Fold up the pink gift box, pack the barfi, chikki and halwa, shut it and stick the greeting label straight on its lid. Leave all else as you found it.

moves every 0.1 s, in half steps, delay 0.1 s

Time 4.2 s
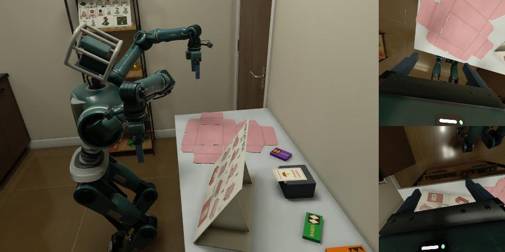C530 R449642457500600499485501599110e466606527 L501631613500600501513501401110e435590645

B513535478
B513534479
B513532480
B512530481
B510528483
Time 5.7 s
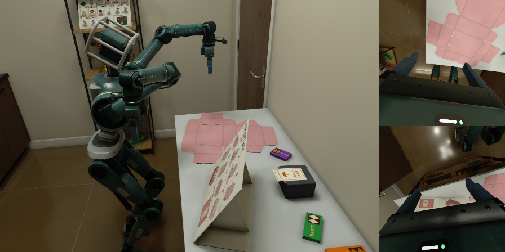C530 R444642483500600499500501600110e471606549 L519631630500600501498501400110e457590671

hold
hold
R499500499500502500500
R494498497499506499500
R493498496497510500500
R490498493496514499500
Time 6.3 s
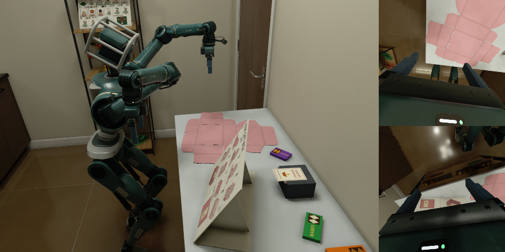C530 R443642482500600499503501600110e471607549 L518631630500600501499501400110e457590671

R487496490496518499500e508510483
R484496490494522497500e510514479
R482494487494526497500e510512479
R479492487492530497500e509512477
R475492486489532497500e510516476
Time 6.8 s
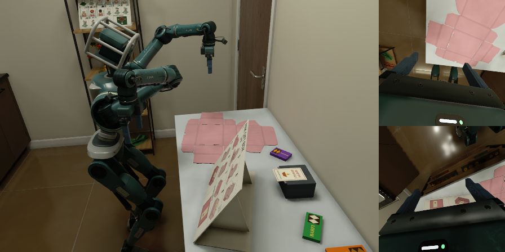C530 R439640479502600493524506597110e474610544 L518631630500600501499501400110e457590671

R472490486489536497500e511518472
R470486484487540496500e511520469
R469484486484542496500e510522465
R466482486482544496500e511526463
R463478486480546494500e511526463
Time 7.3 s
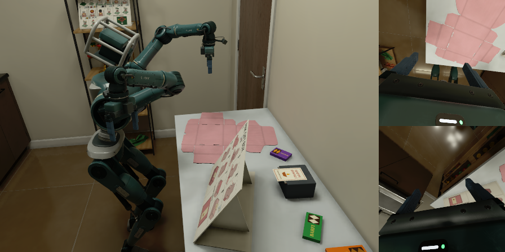C530 R431637475501598480557516581110e477615535 L518631630500600501498501400110e457590671

R462476487476550493500e509530458
R462472490473552493500e509534458
R462466493470550493500e506534455
R462462496467552493500e504536453
R465460499463552494500e501542451
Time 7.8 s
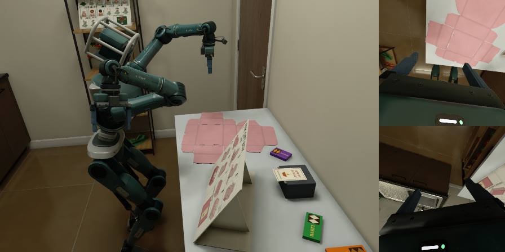C530 R421629472493590457588526540110e478624523 L518631630500600501499501400110e457590671

R466454503459550493500e499542448
R469450508455548491500e494540446
R475446511451546493500e492544446
R483444517446544494500e489550446
R490442524442540493500e484550442
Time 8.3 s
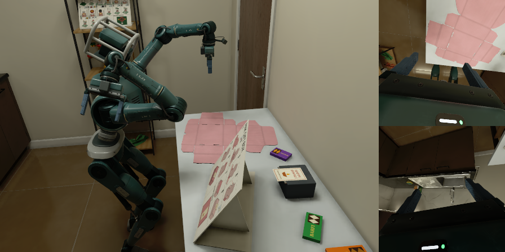C530 R413615474473567431596523485110e477636508 L518631630500600501499501400110e457590671

R499440530438536494500e479546445
R507440533435530497500e475546446
R520442537435524503500e466546441
R532444544435520508500e460546438
R544444550435518520500e453544439
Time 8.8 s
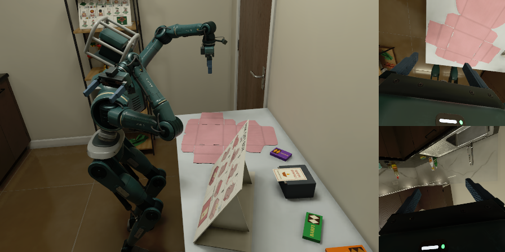C530 R415599484452519414587499451110e469649493 L518631630500600501499501400110e457590671

R559448554443520537500e445544433
R578452558453534558500e431540431
R596462562467558578500e418536426
R612478567482588589500e411522431
R613498568496610583500e418508443
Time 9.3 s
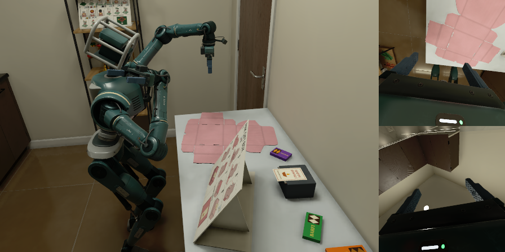C530 R436587500435453440562512423110e450658474 L518631630500600501499501400110e457590671

R593516568504618561500e434492456
R562528565510612533500e452486469
R534534565513600507500e470488482
R513536566516586490500e483486489
R499538566516574476500e493484493
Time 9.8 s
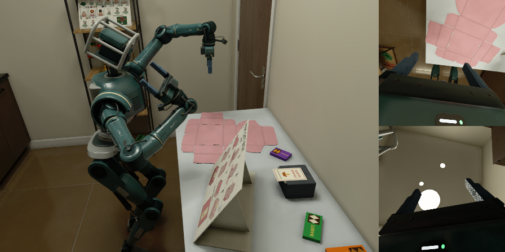C530 R454592516432427501470527408110e439657467 L518631630500600501498501400110e457590671

R489542568518566465500e504482499
R482544566521558456500e510480501
R477546562523550449500e511480503
R476550558526544443500e513480504
R477554554528538441500e508482503
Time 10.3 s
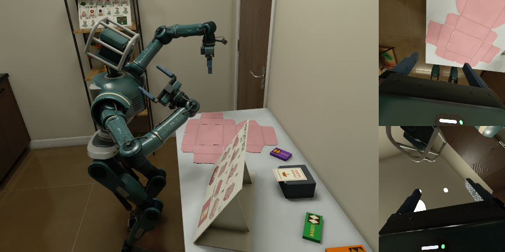C530 R449605536420452535441563450110e441651467 L518631630500600501499501400110e457591671

R479558549530532436500e510480504
R483562545530526434500e508476503
R489564540530520434500e510478504
R494564534531514432500e510478504
R499564530533508431500e510478504
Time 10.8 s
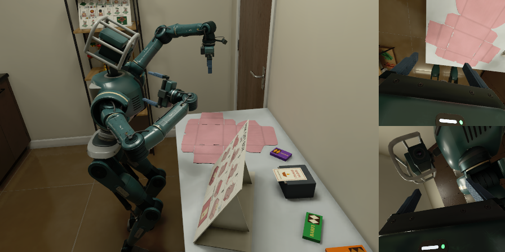C530 R444622548413491548482597486110e443645468 L518631630500600501499501400110e457590671

R504562524531502432500e508476506
R508562517528496432500e508478506
R513562513527492434500e506476506
R517560508527486434500e503474503
R521556504526482435500e504478504
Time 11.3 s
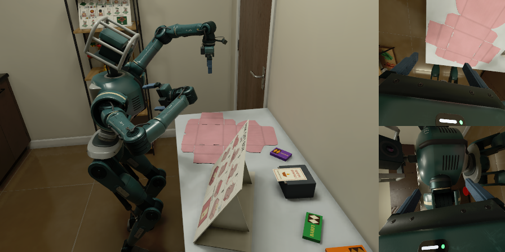C530 R446639554419531549543589515110e445639469 L518631630500600501499501400110e457591671

R524552501523478438500e504478504
R528550497520474441500e504480504
R530546493516470442500e503476506
R531542489513468445500e501478504
R533538487513466448500e500480503
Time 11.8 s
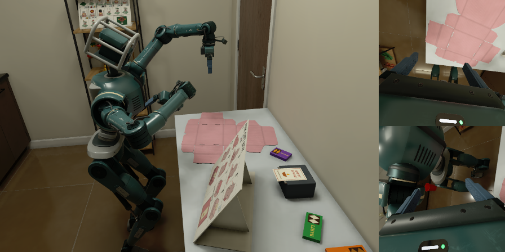C530 R454653553435564541575548545110e446633471 L518631630500600501499501400110e457590671

R537534486510464451500e500478503
R535530484506464455500e500482503
R537524483506464458500e499480504
R537520480503464460500e497480503
R537518480500464463500e497482503
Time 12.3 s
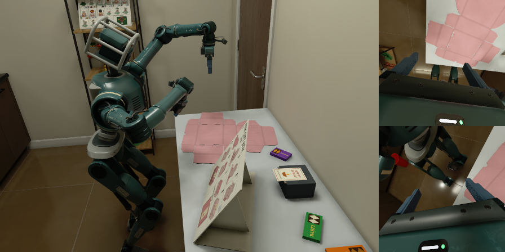C530 R464661549456585529568510573110e446628472 L518631630500600501499501400110e457590671

R535516482499464465500e499484504
R535510482497466469500e497484503
R533508482496466470500e497484503
R530506482494468475500e497484503
R528504483494470477500e497486503
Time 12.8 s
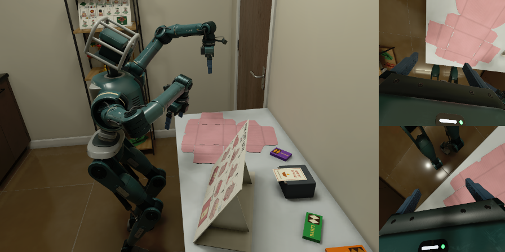C530 R472665544475595517543496590110e445624472 L518631630500600501499501400110e457590671

R528502483494474480500e497488503
R525500483493474482500e499492501
R521498484492476483500e499490501
R518500487493480484500e497490503
R517500489494482489500e496490501
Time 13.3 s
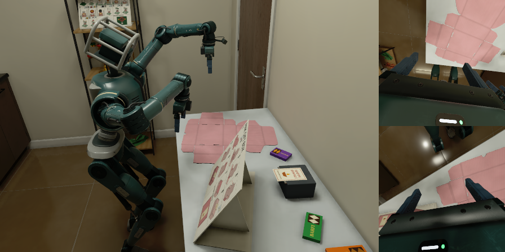C530 R480665540491599506516496599110e444621473 L518631630500600501498501400110e457590671

R516498490494484492500
R514496492494488492500
R510498493496490493500
R507498496497492494500
R506498497499494496500
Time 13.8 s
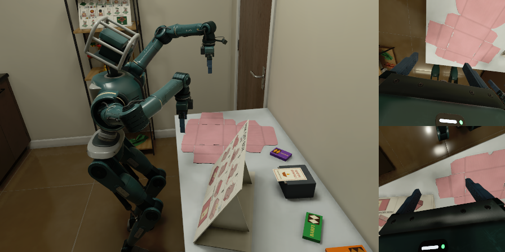C530 R484665537499600501503499600110e444620473 L518631630500600501499501400110e457590671

hold
R501500499
hold
hold
R523512500500532500485e508492508 L510532501500472500485
R548524500500562500470 L523562503500446500470
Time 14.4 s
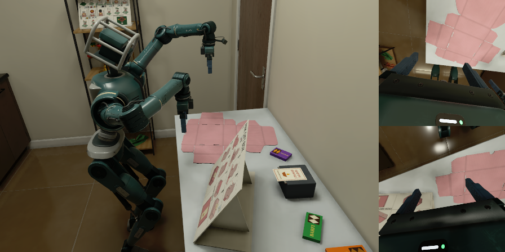C530 R485665537500600500504500600110e445619474 L519632630500600500501500400110e458590671

R559528500499572501500 L528576506500436500500e523528509
R559528500500574500468 L527576504500436500468e525536511
R559526500500574500500 L524574504500436500500e528538511
R559526500500574500475 L525574503500436500475e528538509
R558526499500566500500 L527574504500442500500e525538506
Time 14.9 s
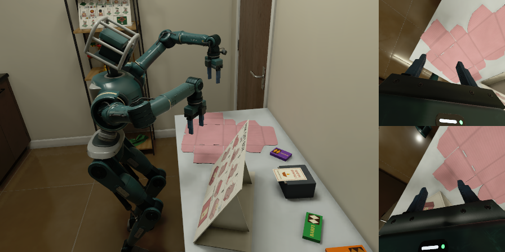C530 R501672537499600500566501575065e453618480 L525652631500600501557501418065e465599673

R557526500500560500478 L525574506500446500478e524540504
R557526500500564497500 L525574506499444499500
R557526500500568497479 L527574504499440499479
R557528500500572500500 L527574504500436500500e523538494
R557532500500570500482 L527574504500438500482e525550497
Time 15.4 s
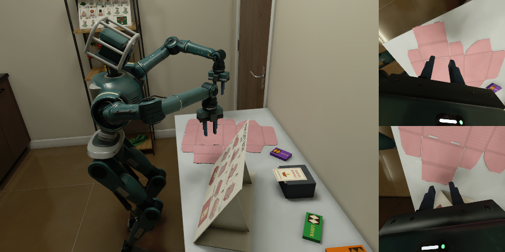C530 R516680537500600500598500521026e461620488 L533672632500600500592500460026e471610673

R559542500499550499500 L534578506500456500500e525554492
R559554500499528499485 L540580506501474499485
R559568500501512499500 L547584507
R552572499 L545578509500498500500
R533548499 L531552506
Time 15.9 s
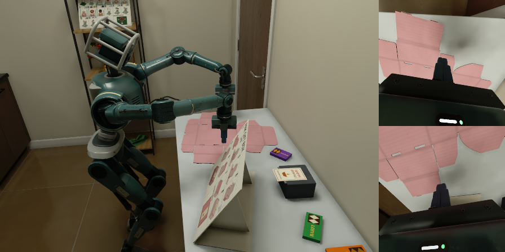C530 R532694538499600500599501488000e471628498 L543694634500600500599500489000e479626666

R514518500 L514520503
R503502500499500499500
hold
hold
hold
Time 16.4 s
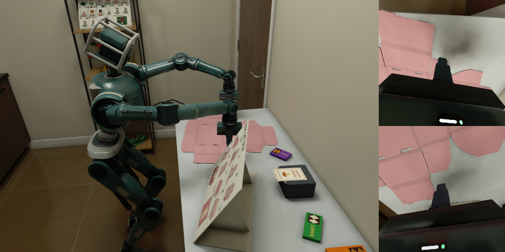C530 R535699538500600499599500488000e472630499 L546698634500600500599500488000e480629665

R499532504 L501530499
R500564508e510524510 L504560499
R503566508e510522513 L504562499
R501544507 L501542499
R499522504 L500520500
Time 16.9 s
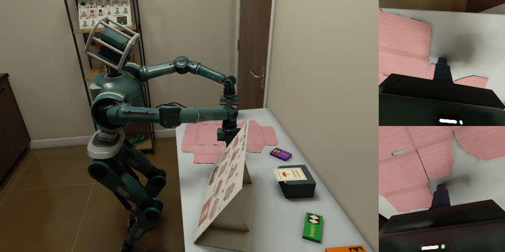C530 R536710539499600499599500488000e474635501 L547709634500600500599500488000e481635663

hold
L500510500
hold
R500506503499500501500 L499508499503500500500
R500502506483500503500 L497504494518500499500
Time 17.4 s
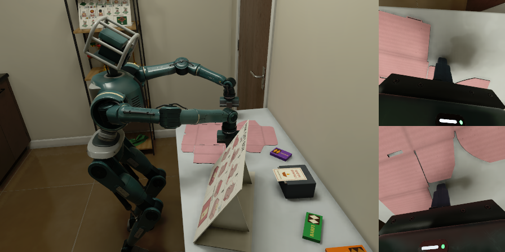C530 R535711540500600499599500488000e474635502 L547709634501600501599499489000e481635663

R500500511470500504500 L497500489531500497500e506500460
R503500517477500503500 L497500483521502499500
R503500520490500501500 L497500483508500500500
R501496513493500501500 L499496487507500499500
R501490507489500503500 L499488490513500499500
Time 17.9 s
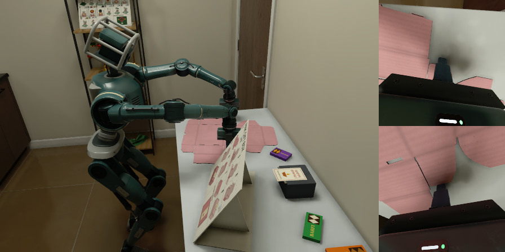C530 R536710542498598482599500488000e477633511 L547709632502598518599500488000e482635656

R501480510479500504500 L499480490521500499500e501500467
R500472511470500504500 L497476489531500497500e501506456
R501470516465500504500 L497474486535500496500e501510448
R503470517462500504500 L497472483535500496500
R501472518465500504500 L497474480534500497500
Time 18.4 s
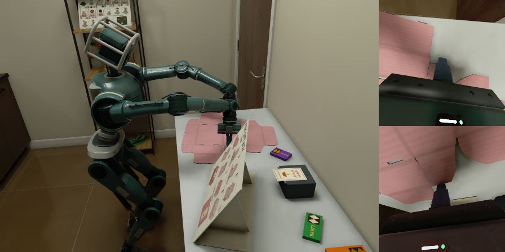C530 R536704543494588453599500487000e481632527 L547702631506589546599500489000e482636644

R500478517476500504500 L496480482525502497500e499516453
R500494500513498499500 L499494499489502503500
R497510483550498493500 L501510518448500507500
R496526476569500490500 L504524524431500507500
R499536482574500486500 L503536520426500508500
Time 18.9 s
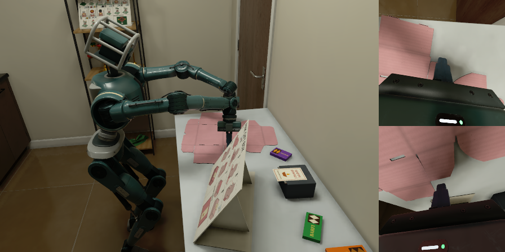C530 R536703542496594465599500488000e480630523 L547701632504594534599500488000e482636648

R500538494572498482500 L500540508428500510500
R500528503566496479500 L500530500432498508500
R501512510554496477500 L499514490443498506500
R504500516540498480500 L499502484458500503500
R503488520531498486500 L499490482466500503500
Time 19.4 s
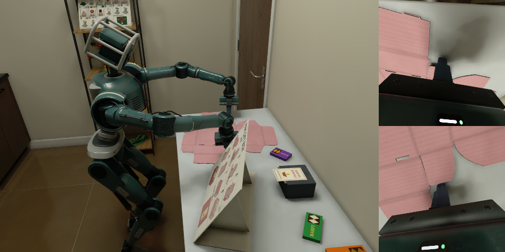C530 R536709542514595526599489488000e466638488 L547708631497596472599500488000e479645674

R504480524527496490500 L499482476473500504500
R506480540518496499500 L494478460483500503500
R506486551507498507500 L492484446
R506492559499500513500e537490548 L493492442503502500500
R506498554494500514500e537484554 L494494443508500500500
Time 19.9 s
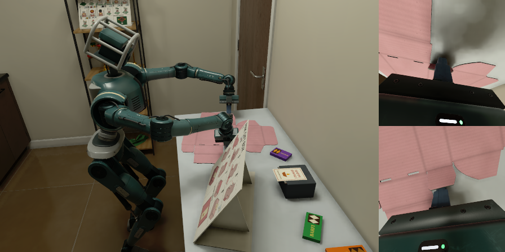C530 R537704552513591539599491487000e467639490 L546703622496592460599499488000e479645673

R504502533496500516500e530498544 L493484450508500500500
R503500514500500514500e517502528 L494476458
R500498506500500508500e510504516 L494492455503500500500
R501492504 L494512449
R501482513 L494534452
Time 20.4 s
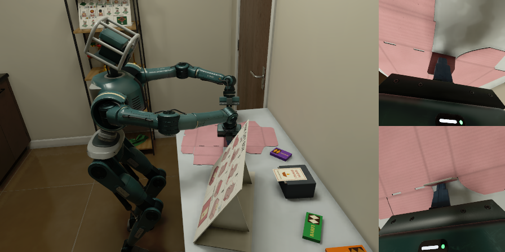C530 R538704557504593537599500488000e472639497 L544701609496593464599500488000e481643666

R504478524497500500500 L494544463
R506494540 L497534483
R507516550 L500516494
R507536547
R506544537
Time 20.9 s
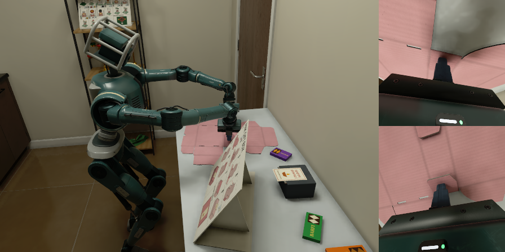C530 R539705567504593535599500488000e476639505 L543707604496593464599500489000e482646662

R504532518500500500500
R501508501497500500500 L501502504503500500500
R499482479490500501500 L504480524510502499500
R493458450483500503500 L507454552520500497500
R489442426475500503500e487448482 L508438574525500497500
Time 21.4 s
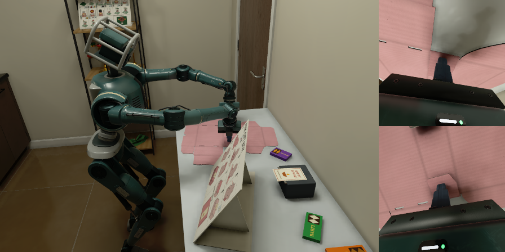C530 R539704564503596529599500488000e476637505 L544702609497596471599500488000e482642664

R482446417470500504500e483444480 L506444585528500497500
R462474422477500503500 L487472592523500497500
R439502431486500503500 L466500593516500499500e473470581
R428514436489500503500 L455514593513500499500
R425516436489500503500 L453514595510500499500
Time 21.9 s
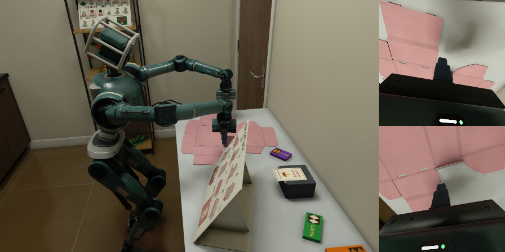C530 R527698544502599510599500488000e467628492 L539697634499599490599500488000e476633680

R425516439490500501500 L455514593510500499500
R428516439490500501500 L455514593511500500500
R428514439492500503500 L455514590511500500500
R434514445492500503500e452498458 L459512583508500500500
R459508465493500501500 L473508552506500500500
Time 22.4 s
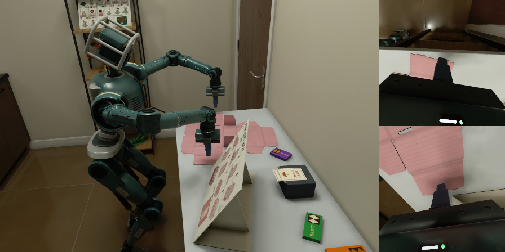C530 R507702527501600501599500488000e453627477 L526701659500600499599500488000e464632699

R483504486 L490504521
L499502504
hold
hold
hold
R499510473 L494510475
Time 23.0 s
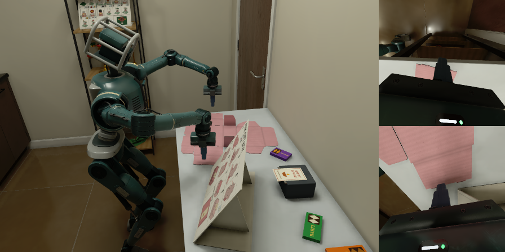C530 R505703525500600500599500488000e451627476 L525701661500600500599500488000e462632701

R497522452 L489522455
R499534462500498500500 L493532465
R501536487496498501500 L499536487503500500500
R503526506483500503500 L499526496517500497500e518494476
R500512511470500504500 L499512490530500496500
